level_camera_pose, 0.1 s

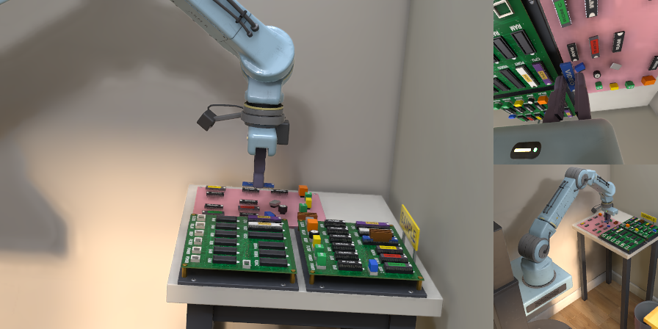R 40 345 1288, 0 100 0, 0 0 100, 14. Camera 416, 2 24 97, 100 -6 0
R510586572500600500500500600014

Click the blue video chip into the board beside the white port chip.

R511586557500600500500500600000
